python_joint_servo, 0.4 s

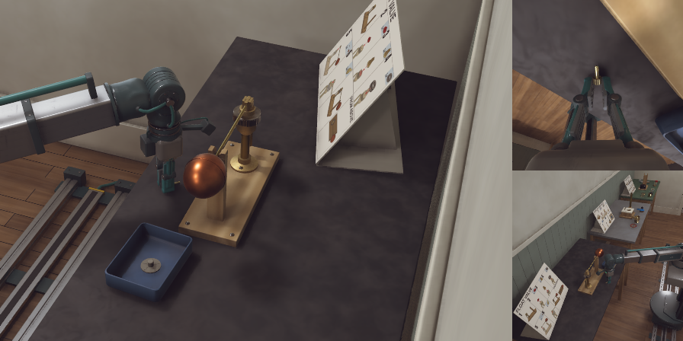R joints -38 97 120 121 0 -97 -6, 596 433 16, 0 0 -100, 70 -71 0, 11. Torso joints 488. Camera 1102 -753 1092, -20 75 -63, 95 30 5
arm.servo_j([-0.670, 1.693, 0.120, 0.121, 0.001, -1.691, -0.104])
arm.gripper.move(0.011)
torso.move(0.488)

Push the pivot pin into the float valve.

arm.servo_j([-0.670, 1.702, 0.121, 0.121, 0.001, -1.700, -0.105])
arm.gripper.move(0.000)
